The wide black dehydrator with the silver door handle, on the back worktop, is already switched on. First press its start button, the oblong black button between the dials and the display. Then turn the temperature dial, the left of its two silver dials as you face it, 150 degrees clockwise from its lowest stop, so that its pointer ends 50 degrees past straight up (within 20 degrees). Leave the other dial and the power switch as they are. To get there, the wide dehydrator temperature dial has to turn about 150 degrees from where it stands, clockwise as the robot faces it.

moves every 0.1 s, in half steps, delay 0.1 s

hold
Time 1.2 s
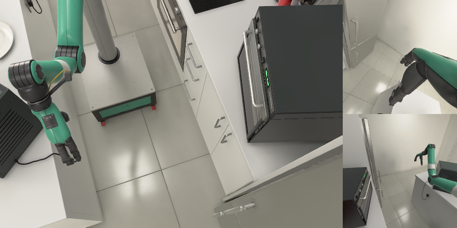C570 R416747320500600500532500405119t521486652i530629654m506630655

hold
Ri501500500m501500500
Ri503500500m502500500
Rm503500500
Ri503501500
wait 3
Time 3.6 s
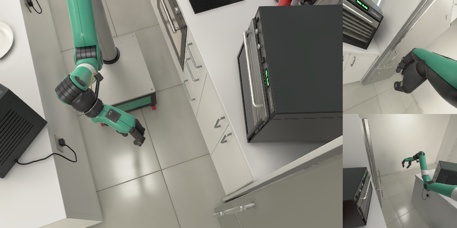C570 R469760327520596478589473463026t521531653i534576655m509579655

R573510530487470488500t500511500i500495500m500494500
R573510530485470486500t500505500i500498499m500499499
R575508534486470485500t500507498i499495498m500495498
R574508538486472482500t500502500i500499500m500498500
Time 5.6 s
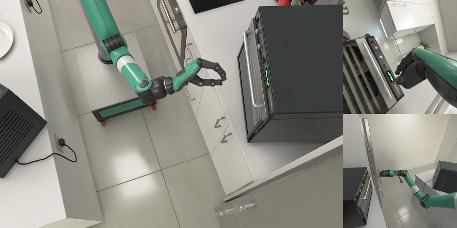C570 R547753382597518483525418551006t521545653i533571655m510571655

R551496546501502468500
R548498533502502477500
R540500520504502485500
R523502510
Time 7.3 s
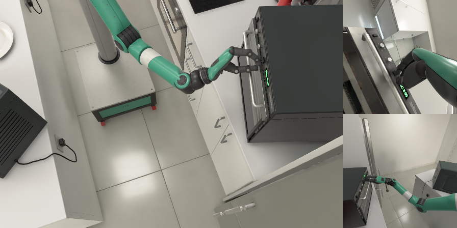C570 R577755392598504481513414549006t521545653i533571655m510571655

R513500500
hold
R508502499i501502501
R508502499500502500500i501503501
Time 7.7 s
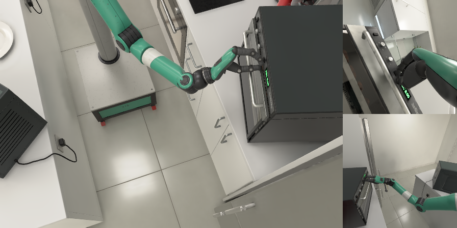C570 R578754393598503482512414549005t521545653i533569654m510571655

hold
Ri501504501
hold
Ri501505501
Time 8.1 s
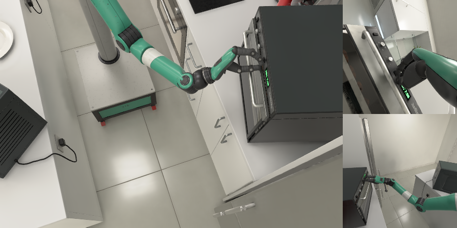C570 R578754393598503481512413549005t521545653i534569654m510571655

hold
R499502502497500500500
R484500505494500501500i500505502
R467496518490498500500t500495500i500509502m500506500
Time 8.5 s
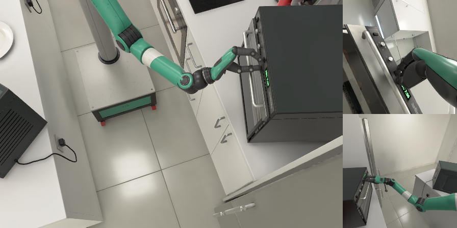C570 R577754393598503481512415550007t521545653i534573655m510571655

R461492536482494501500t500491500i500510501m500509500
R468490549474490501500t500492500i500505500
R477492558470490500500i500501499
R486494559469490502500
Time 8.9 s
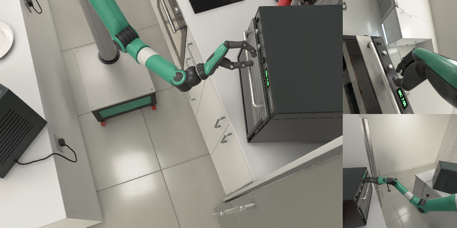C570 R570753403599500486509425566023t521536653i534581655m510580655

R491496558469488502500
R495498556469488502500
R498500556468488503500
R500502553469488502500
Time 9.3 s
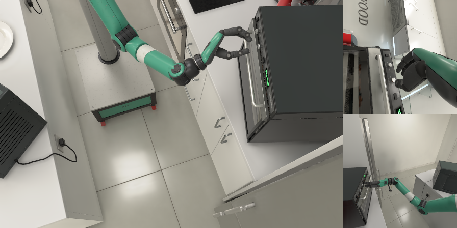C570 R568752415600499493505441581024t521536653i534580655m510580655

R501504548472488501500
R506504542474490501500
R512502531482492501500
R513502520489494502500
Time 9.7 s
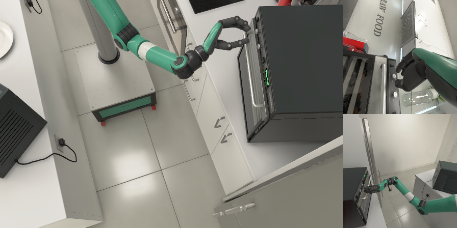C570 R569753425600499501499459591024t521536653i534580655m510580655

R507500508494496501500
hold
hold
hold
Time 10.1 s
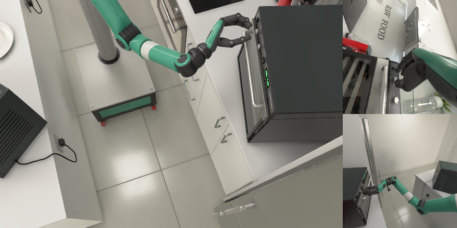C570 R571753427600500503497463593024t521536653i534580655m510580655

hold
hold
hold
hold
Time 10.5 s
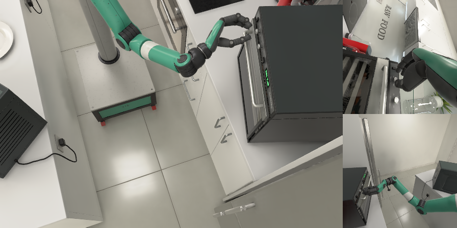C570 R571753427600500503497462593024t521536653i534580655m510580655

hold
hold
hold
hold
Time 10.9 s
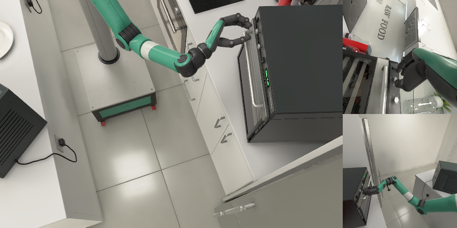C570 R571753427600500503497462593024t521536653i534580655m510580655

hold
hold
hold
hold
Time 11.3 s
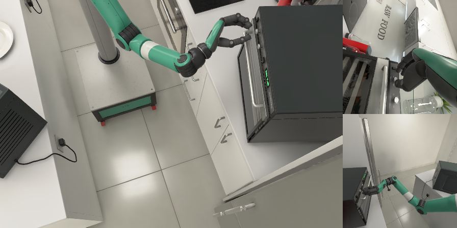C570 R571753427600500503497462593024t521536653i534580655m510580655

hold
hold
hold
hold
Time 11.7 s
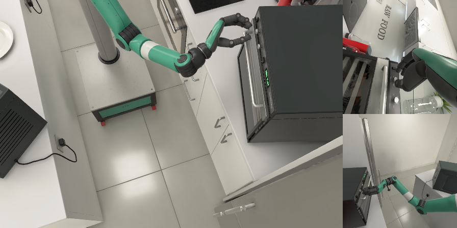C570 R571753427600500503497462593024t521536653i534580655m510580655

hold
hold
hold
hold
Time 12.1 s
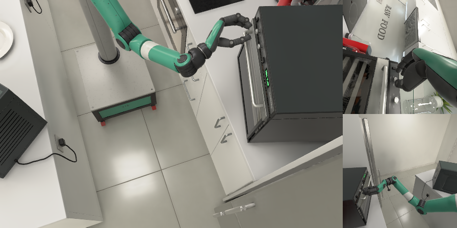C570 R571753427600500503497462593024t521536653i534580655m510580655

hold
hold
hold
hold
